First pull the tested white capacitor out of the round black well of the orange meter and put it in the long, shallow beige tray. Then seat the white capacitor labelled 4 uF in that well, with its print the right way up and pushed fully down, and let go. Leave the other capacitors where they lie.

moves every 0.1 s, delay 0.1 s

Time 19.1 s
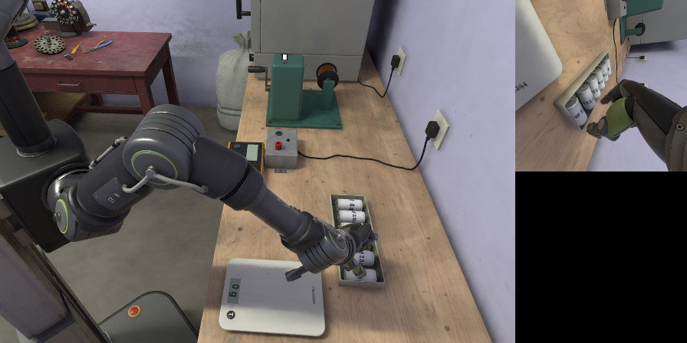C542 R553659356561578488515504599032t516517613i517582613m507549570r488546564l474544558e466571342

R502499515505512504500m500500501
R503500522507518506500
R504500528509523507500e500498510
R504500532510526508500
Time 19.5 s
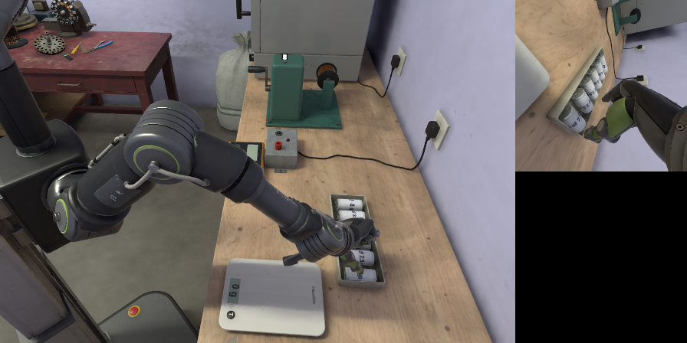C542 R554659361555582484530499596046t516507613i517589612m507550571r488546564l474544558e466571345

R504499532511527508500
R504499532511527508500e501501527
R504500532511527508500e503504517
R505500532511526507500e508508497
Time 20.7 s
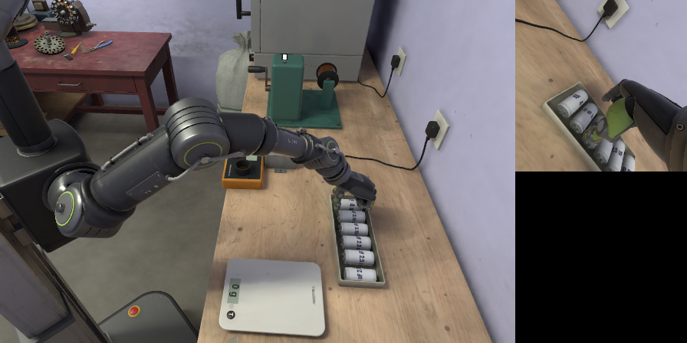C542 R559661399503600494600498509047t516506613i517590612m507550571r488546564l474544558e473580361

R500499510504509502500
hold
R499498501501501500500
hold
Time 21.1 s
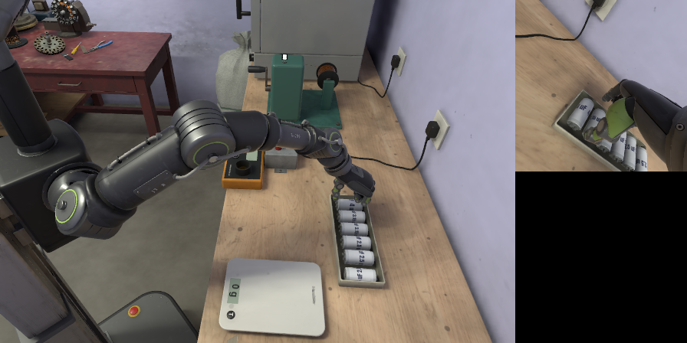C542 R560662404498600500600502494047t516506613i517590612m507550571r488546564l474544558e474584365

hold
hold
R500502503
R501505506
R502508509
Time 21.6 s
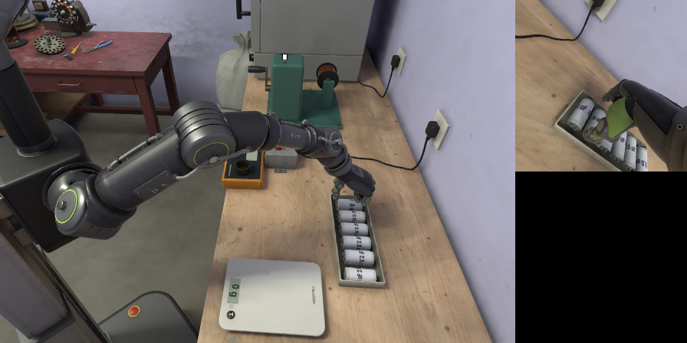C542 R560662404498600500600502494047t516506613i517590612m507550571r488546564l474544558e474584366

R502510510
R501511507
R500511504
R499509501
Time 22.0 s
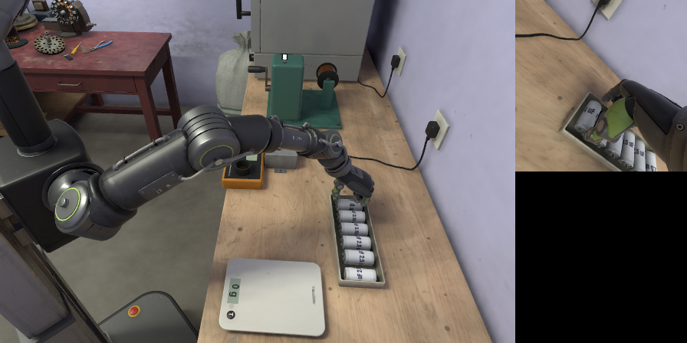C542 R561666408498600500600502494047t516506613i517590612m507550571r488546564l474544558e476588369

R499508500
R499505499
R499503500
R499501500499500500500i500504499
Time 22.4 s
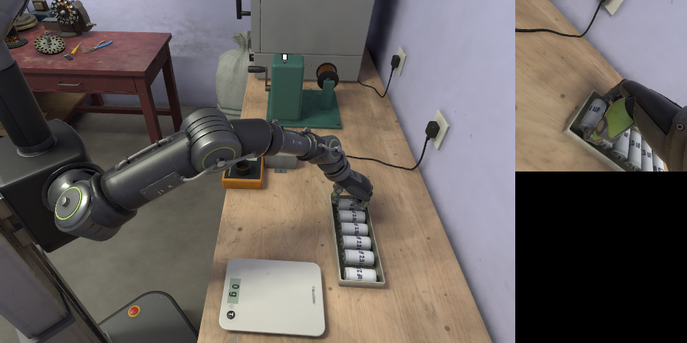C542 R561670408498600500600502494047t516506613i517590612m507550571r488546564l474544558e476590370

R499501500
Ri500505499
Ri500505499
Ri500505498
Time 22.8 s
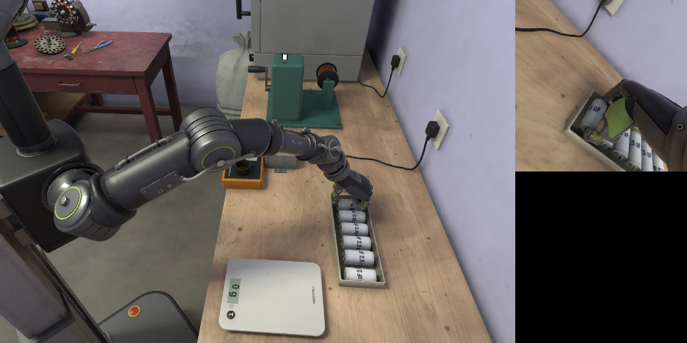C542 R561670408498600500600502494048t516506613i517591612m507550571r488546564l474544558e476590370

Rt500505500i500496501
hold
Rt500505500i500495501
Rt500501500i500499500
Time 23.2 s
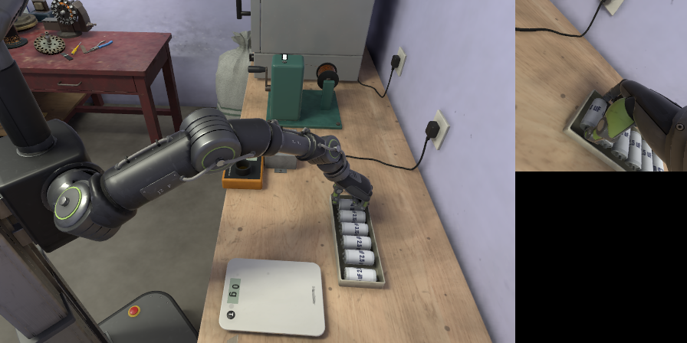C542 R561670408498600500600502494045t516509613i517590612m507550571r488546564l474544558e476590370

Rt500505500i500495501m500500499r500500499l500500499
Rt500507500i500493501m500499497r500500497l500500498
Rt500509500
Rm500500497l500500498
R498500499t501508500m500500497r500500498l500500498
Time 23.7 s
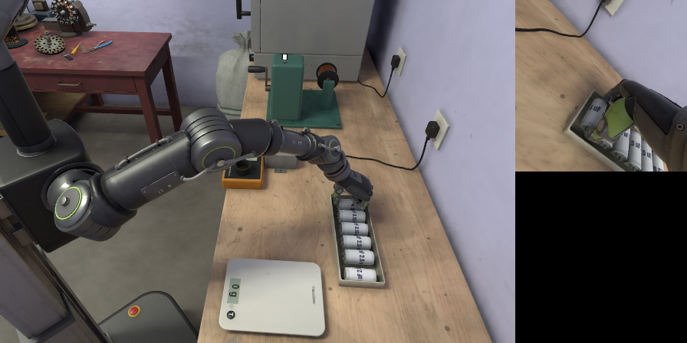C542 R561670408498600500600502494043t516510613i516588612m507549569r488546561l474544557e476590370

R498498499r500500498
R498494500i501493501m500500497r500500498l500500498
R498489500
R497483500m500500498r500500498l500500498
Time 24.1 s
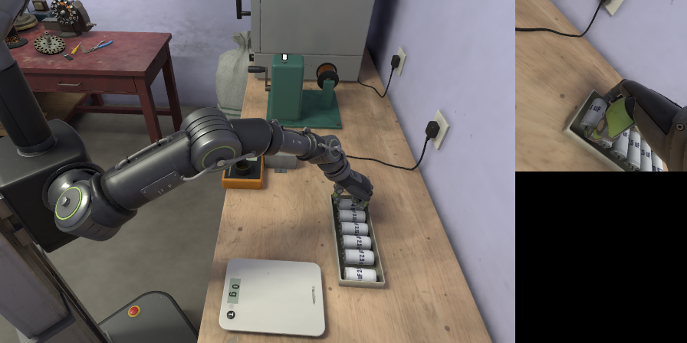C542 R561669408498600499600502494043t516510613i516588612m507549565r488546559l474544554e476590370

R496478500e498490492
R496478500
R496482500m500501499r500501499l500501499
R497488500
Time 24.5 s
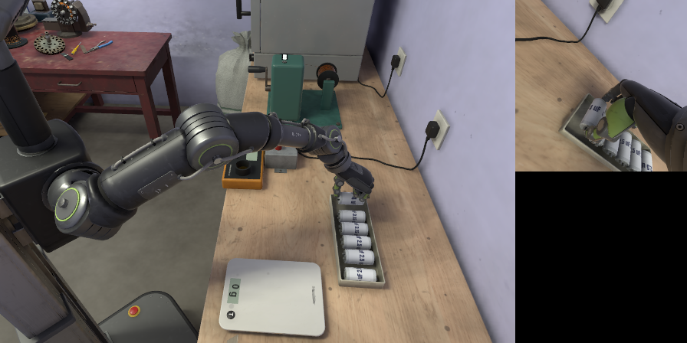C542 R560662408498600500600502494043t516510613i517588612m507549564r488546557l474544553e475586368

R498493501
hold
hold
hold
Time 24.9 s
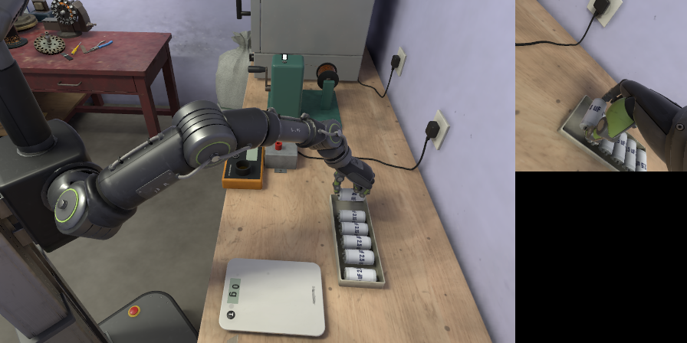C542 R560659408498600500600502494043t516510613i517588612m507550563r488547557l474545552e474585367

R492498502500503500500
R484499506500508500500
R473499511500513499500
R464499515500518499500
